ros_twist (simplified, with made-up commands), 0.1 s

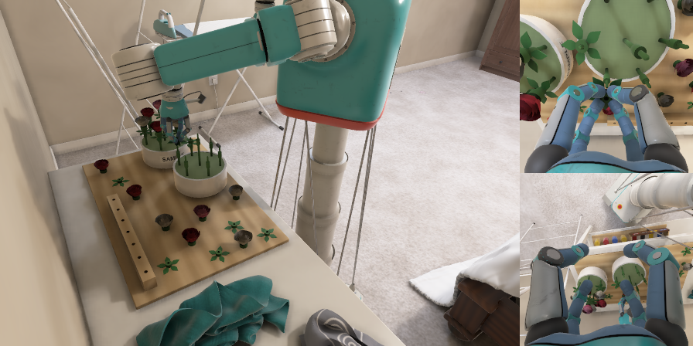R 272 -118 372, 0 -1 -100, 0 100 -1, 60, tips 0 -37 123, 36 0 123, 0 36 123, -36 0 123. L 429 163 182, 0 0 -100, -99 -14 0, 10, tips 0 11 122, 11 0 122, 0 -12 123, -12 0 123. Base. Camera -129 948 723, 28 -77 -58, -93 -37 4

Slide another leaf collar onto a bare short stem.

right_twist: {linear: {x: 0.000, y: 0.000, z: 0.000}, angular: {x: 0.00, y: 0.00, z: 0.00}}
right_gripper: {position: 0.060}
right_thumb: {thumb_x: 0.000, thumb_y: 0.000, thumb_z: 0.000}
right_index: {index_x: 0.000, index_y: 0.000, index_z: 0.000}
right_middle: {middle_x: 0.000, middle_y: 0.000, middle_z: 0.000}
right_ring: {ring_x: 0.000, ring_y: 0.000, ring_z: 0.000}
left_twist: {linear: {x: 0.000, y: 0.008, z: -0.031}, angular: {x: 0.00, y: 0.00, z: 0.00}}
left_gripper: {position: 0.000}
left_thumb: {thumb_x: 0.000, thumb_y: 0.000, thumb_z: 0.000}
left_index: {index_x: 0.000, index_y: 0.000, index_z: 0.000}
left_middle: {middle_x: 0.000, middle_y: 0.000, middle_z: 0.000}
left_ring: {ring_x: 0.000, ring_y: 0.000, ring_z: 0.000}
cmd_vel: {linear: {x: 0.000, y: 0.000}, angular: {z: 0.00}}
